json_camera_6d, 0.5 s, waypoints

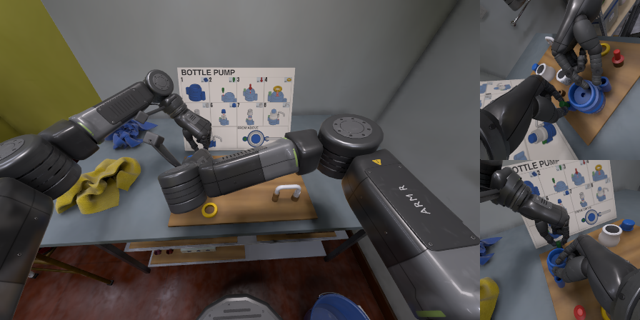R -156 16 510, -57 19 80, 60 -56 57, 0, tips 15 35 125, 16 57 126, 7 44 75, -10 40 66, -21 39 60. L -133 -33 572, 0 66 75, -94 -25 22, 2, tips 17 -35 125, 16 -59 126, 7 -45 63, -10 -43 56, -22 -42 51. Base. Head -3 37. Camera 463, 1 -70 -71
{"right": {"position": [-0.156, 0.016, 0.510], "rotation": [-0.556, -0.806, -0.202, 0.604, -0.560, 0.567], "gripper": 0.000, "thumb": [0.015, 0.035, 0.125], "index": [0.016, 0.057, 0.126], "middle": [0.007, 0.044, 0.075], "ring": [-0.010, 0.040, 0.066], "little": [-0.021, 0.039, 0.060]}, "left": {"position": [-0.133, -0.033, 0.572], "rotation": [-0.332, 0.708, -0.623, -0.943, -0.252, 0.217], "gripper": 0.002, "thumb": [0.017, -0.035, 0.125], "index": [0.016, -0.059, 0.126], "middle": [0.007, -0.045, 0.063], "ring": [-0.010, -0.043, 0.056], "little": [-0.022, -0.042, 0.051]}, "base": [0.000, 0.000, 0.000], "head": [-0.047, 0.652]}

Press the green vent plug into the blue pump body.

{"right": {"position": [-0.156, 0.017, 0.510], "rotation": [-0.556, -0.806, -0.202, 0.604, -0.560, 0.567], "gripper": 0.000, "thumb": [0.015, 0.038, 0.125], "index": [0.016, 0.055, 0.126], "middle": [0.007, 0.043, 0.075], "ring": [-0.010, 0.040, 0.066], "little": [-0.021, 0.040, 0.059]}, "left": {"position": [-0.134, -0.030, 0.574], "rotation": [-0.332, 0.708, -0.623, -0.943, -0.253, 0.216], "gripper": 0.000, "thumb": [0.017, -0.058, 0.116], "index": [0.020, -0.036, 0.115], "middle": [0.007, -0.045, 0.063], "ring": [-0.010, -0.042, 0.056], "little": [-0.021, -0.041, 0.051]}, "base": [0.000, 0.000, 0.000], "head": [-0.049, 0.651]}
